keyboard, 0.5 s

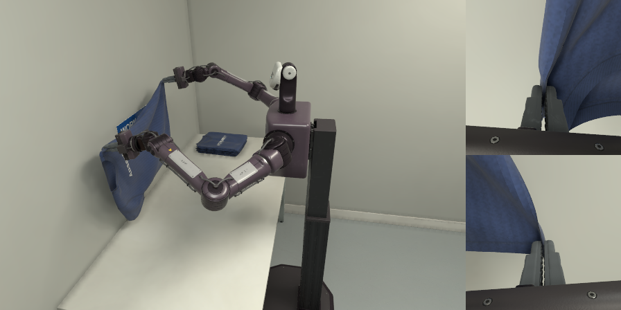R -393 458 1783, -96 17 23, -17 -99 3, 2. L -534 573 1184, -95 21 22, 20 98 -5, 4. Base. Camera 1909, -2 47 88, 100 4 0

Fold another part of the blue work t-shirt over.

R> x2 L> x4
